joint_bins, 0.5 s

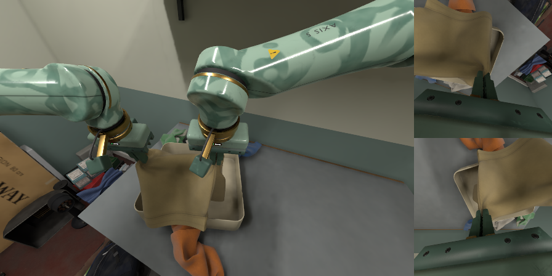R joints 133 15 -105 116 -100 88 -104, 388 -23 287, 24 -3 -97, 12 99 0, 3. L joints 126 49 -105 129 125 -95 101, 409 180 269, 23 -4 -97, 11 99 -1, 4. Torso joints 330. Base. Head 0 40. Camera 155 0 555, 77 0 -64, 0 -100 0

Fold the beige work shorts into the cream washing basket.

120 131 139 127 152 135 120 3 135 127 124 127 165 118 126 1 128 128 128 128 128 128
